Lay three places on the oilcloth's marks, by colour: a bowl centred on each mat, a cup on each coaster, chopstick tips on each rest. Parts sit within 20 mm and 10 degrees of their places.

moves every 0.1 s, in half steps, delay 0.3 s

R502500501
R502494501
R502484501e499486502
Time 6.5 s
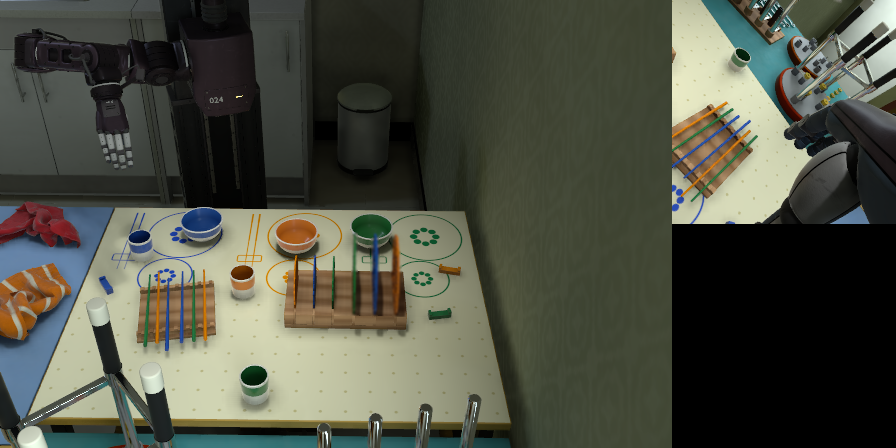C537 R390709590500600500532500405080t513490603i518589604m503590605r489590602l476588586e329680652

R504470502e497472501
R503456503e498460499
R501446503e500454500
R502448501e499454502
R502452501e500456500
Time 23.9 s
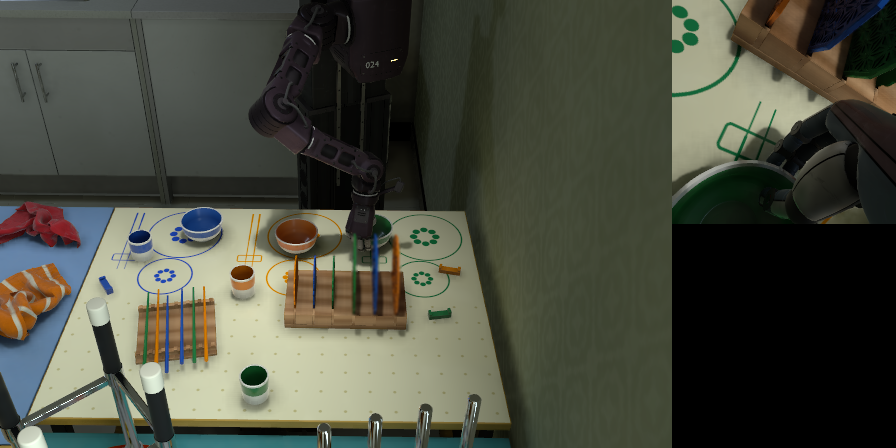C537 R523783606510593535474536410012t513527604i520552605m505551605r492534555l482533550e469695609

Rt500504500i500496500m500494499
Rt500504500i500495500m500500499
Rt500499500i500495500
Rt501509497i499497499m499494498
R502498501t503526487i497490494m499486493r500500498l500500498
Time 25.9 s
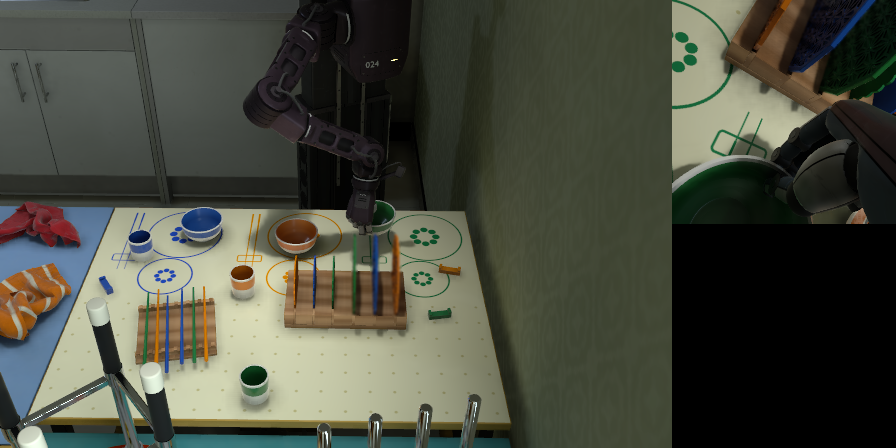C537 R523772606509593534475536410000t513535604i519544605m505543605r492534548l482533544e467689609

R501436503e494448499
R502456501e491472500
R502478501e495490502
Re498496499
hold
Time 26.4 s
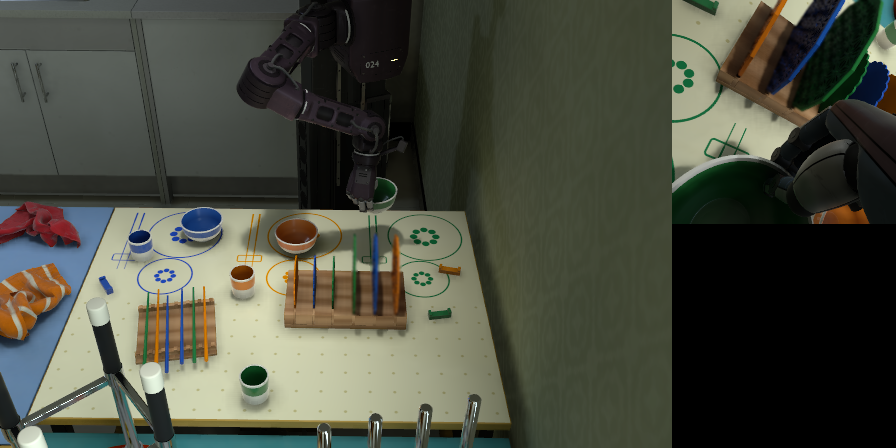C537 R523755606509594534475535410000t513535604i519544605m505543605r491535547l482534543e464677608

hold
hold
hold
Rm498478484r500501499l500501500 B502498504
B506494515
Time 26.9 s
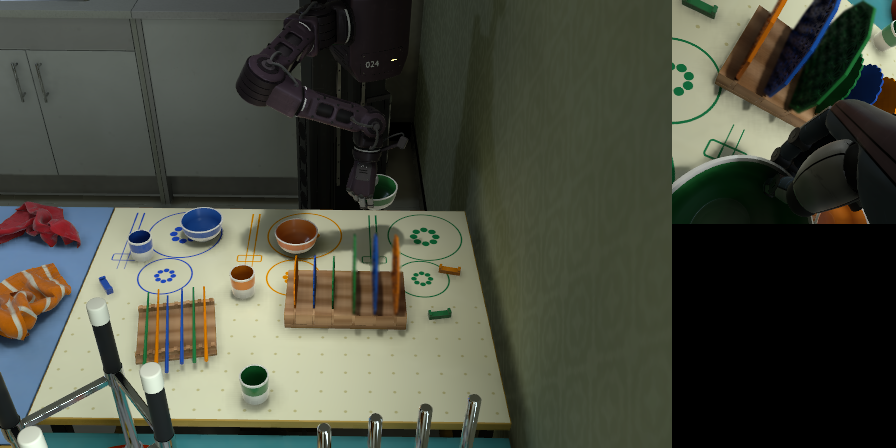C537 R524753606509593534475536410000t513535604i519544605m505543605r491535547l482534543e464675609

B514488531
B521482546
B527477558
B531474567
B533473571
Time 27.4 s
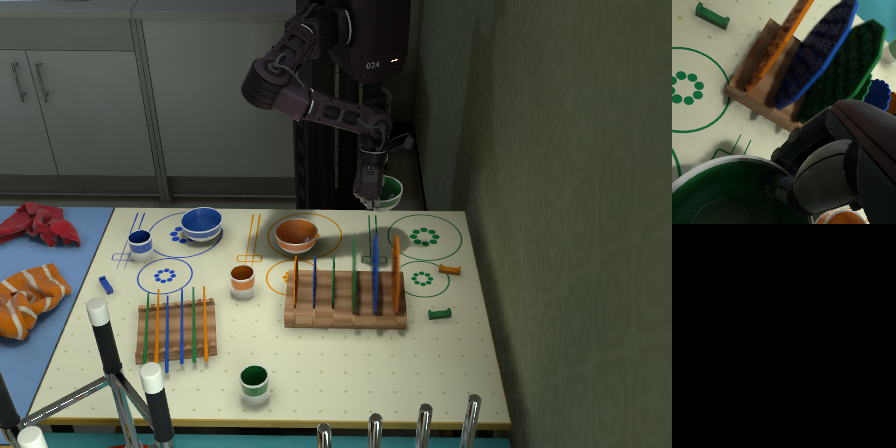C537 R528753602507594534481535408000t513534604i519544605m505543605r491536547l482535543e467675603

Rt504538474i496482490 B533474570
B531475566
B527478559
B522482548
B515488533
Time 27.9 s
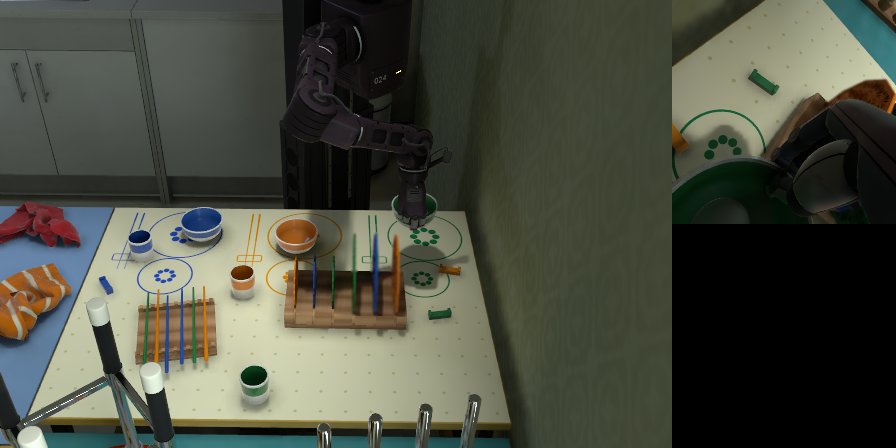C537 R552753585498593536504536407000t513534604i519544605m505543605r491536547l482535543e491675573

B507494517
hold
hold
hold
hold
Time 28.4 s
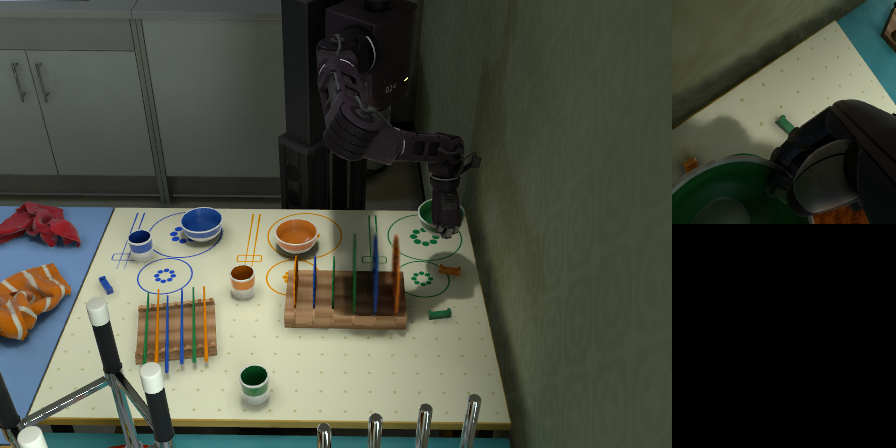C537 R566753580494593535516536408000t513534604i520544605m505543605r491536547l482535543e510675557

Rt504537474m498478483
hold
hold
R493502471500504500500
R485508434500510500500
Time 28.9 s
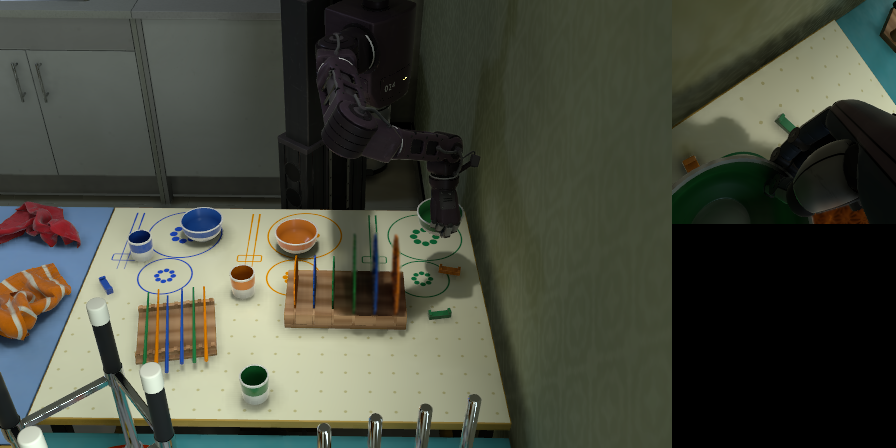C537 R565753580494593535516536408000t513534604i520544604m505543605r491536547l482535543e510675557

R479516408500518500500
R481522400498526499500
R488528399498536499500e487510501
R493530401497544501500e506512501
R500530406497552501500e524514500
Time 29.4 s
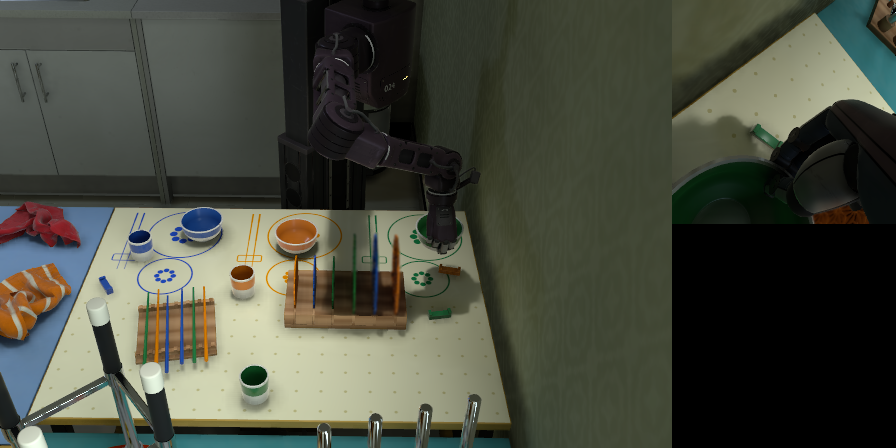C537 R562756565497593536507536407000t513534604i520544604m505543605r491536547l482535543e503676557

R503528414496558500500
R507526424496560500500i496483491m498477482
R508526432497562501500
R511526441497562501500
R511526450497560503500
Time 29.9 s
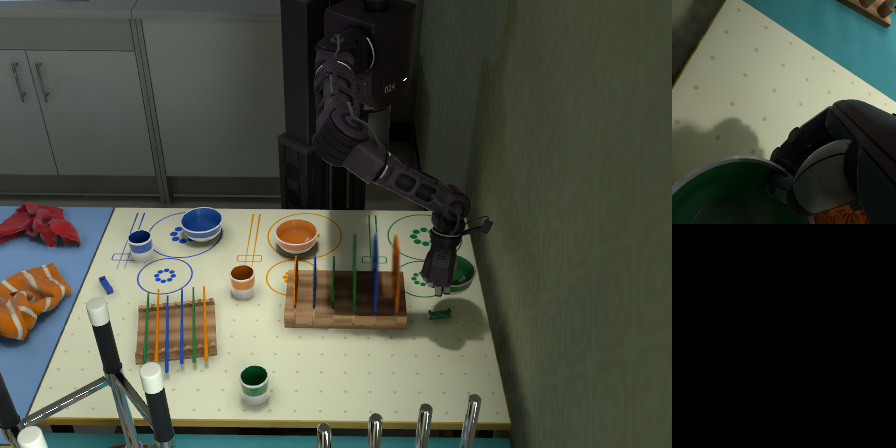C537 R562764540512594532465534413000t513534604i520544605m505543605r491536547l482535543e505680557

R510530458497556503500
R508536466497548501500
R506540476497536501500
R504540486498522499500
R501536494498510499500
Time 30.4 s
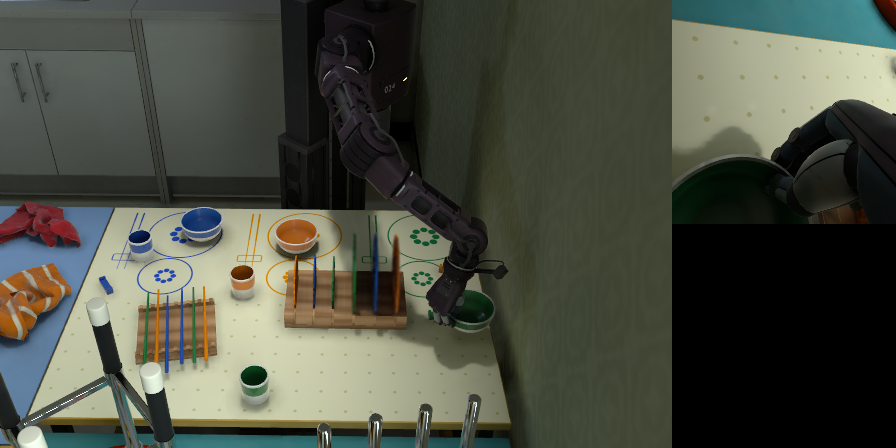C537 R565772525524595520425532442000t513535604i519544605m505543605r491536547l482535543e519689560

R500530500498504499500t503537475
R499518502
R499508502
R499502502
hold
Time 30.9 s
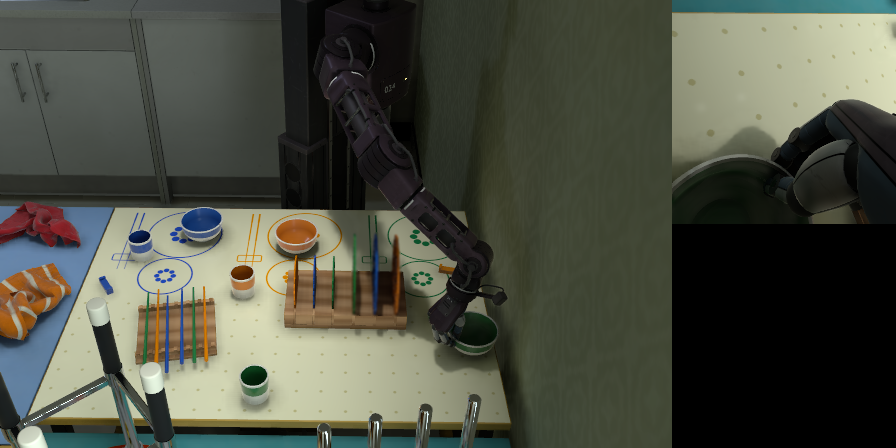C537 R566782522527595516417531454000t513535604i519544605m505543605r491536547l482535543e528699564

hold
Rt501529483i497487493m498482487
R499496502t500511496i499495498m500493496
R499494502t500499500i500501500m500501500
R499492502t500497500i499503500m499503500
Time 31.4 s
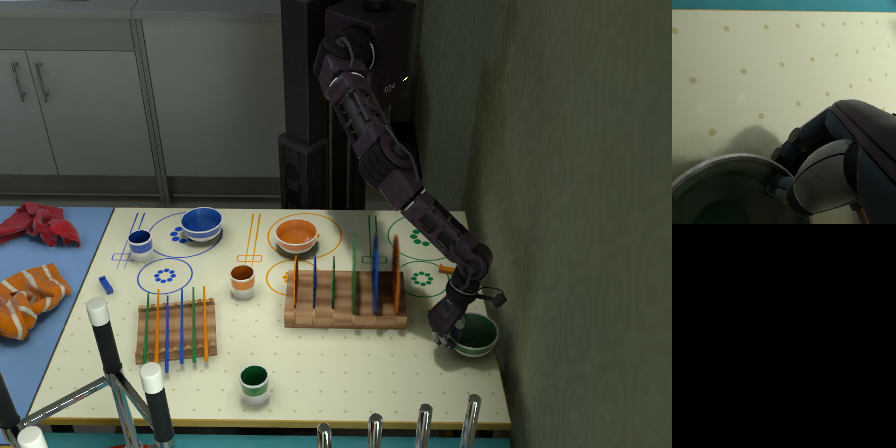C537 R566783522527595515417531453000t513535604i519544605m505543605r491536547l482535543e529700565

R500480504t500496500i499505500m499505500e496482494
R500466504500496500500t499484500i499517500m500519500r500499503l501498502e488468488
R496450509499486502500t500486500m500516500l501498503
R490440513499474502500t500490500r500498506l500499505
R487434520497456503500i500502500
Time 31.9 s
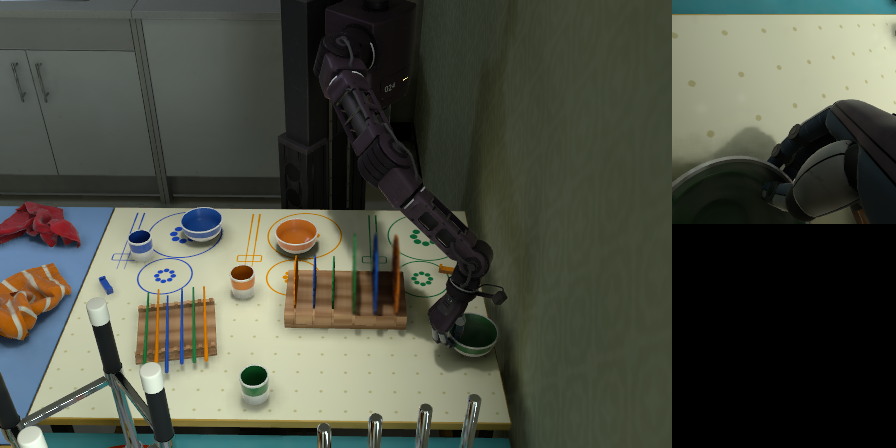C537 R566780522527595515417531453006t513530604i520549605m505548605r491536547l482535543e528698564

R484436526497440503500r500500503l500499502
R482438531497432503500r500500502l501499502
R480440535496426505500r500500502l501500501e432448490
R480446539496424505500l500500501
R481456544497424503500r500500501l500500501
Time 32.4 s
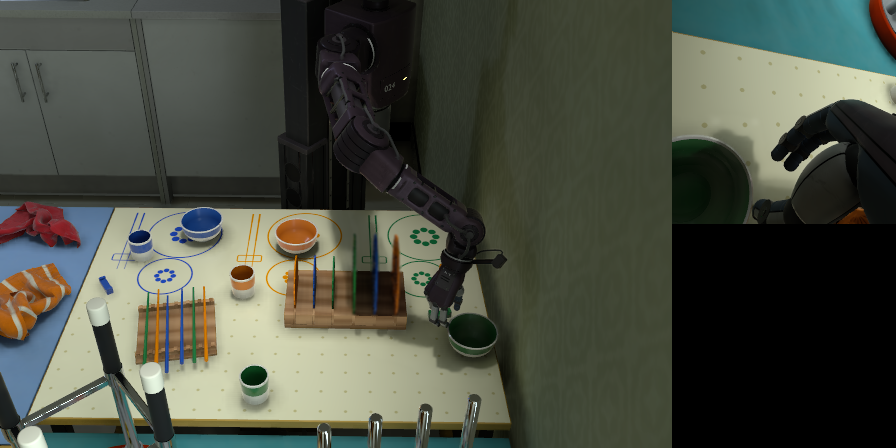C537 R562765526518596521439528426032t513517604i520561605m505562605r492534553l482533548e516685559

R480470550496426500500
R479480557494426499500
R480490565494424499500
R481496568496426500500
R481500568496426498500
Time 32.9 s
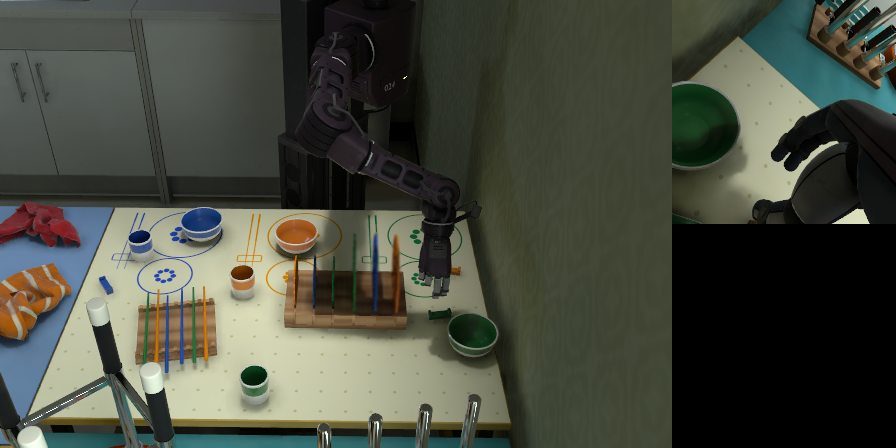C537 R556754537500597522501522403032t513517604i520561605m505562605r492534555l482532550e497675557

R485500568497426497500
R494500567497426497500
R503500567497424497500e466516513
R517500565497424497500e482512505
R529500563498426495500e505504498
